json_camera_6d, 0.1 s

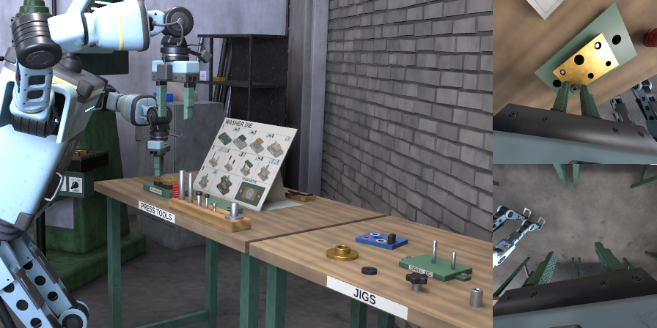R -167 -120 1555, -2 99 16, 78 12 -62, 74. L -318 31 2421, -3 99 17, -24 16 -96, 21. Base. Camera 514, 2 -99 -17
{"right": {"position": [-0.167, -0.120, 1.555], "rotation": [0.626, -0.110, 0.772, 0.779, 0.117, -0.616], "gripper": 0.074}, "left": {"position": [-0.318, 0.031, 2.421], "rotation": [0.972, 0.065, -0.228, -0.235, 0.157, -0.959], "gripper": 0.021}, "base": [0.000, 0.000, 0.000]}

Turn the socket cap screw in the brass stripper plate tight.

{"right": {"position": [-0.167, -0.120, 1.555], "rotation": [0.627, -0.110, 0.772, 0.779, 0.117, -0.616], "gripper": 0.074}, "left": {"position": [-0.318, 0.031, 2.421], "rotation": [0.961, -0.020, 0.274, 0.274, 0.167, -0.947], "gripper": 0.024}, "base": [0.000, 0.000, 0.000]}
